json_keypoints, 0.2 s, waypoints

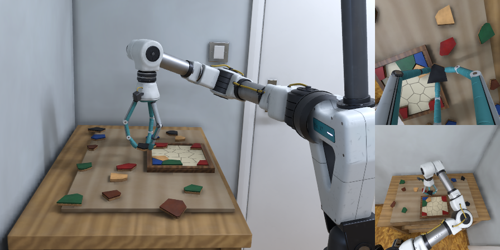R 525 -377 76, 1 0 -100, 64 -77 1, 43, tips 0 -27 200, 24 15 200, -24 14 200. Base. Camera 546 906 476, -12 -96 -25, -99 11 4
{"arm": {"points": [524.1, -377.2, 195.5, 505.2, -353.0, 75.4, 545.2, -401.4, 75.7], "thumb": [0.0, -27.0, 199.7], "index": [24.5, 14.6, 199.7], "middle": [-24.1, 14.1, 199.6]}, "base": [0.0, 0.0, 0.000]}

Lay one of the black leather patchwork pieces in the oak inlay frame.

{"arm": {"points": [470.4, -424.0, 196.1, 453.8, -406.8, 76.1, 487.1, -441.2, 76.1], "thumb": [0.0, -23.1, 198.9], "index": [19.7, 11.0, 198.6], "middle": [-19.5, 11.4, 198.6]}, "base": [0.0, -0.1, 0.000]}
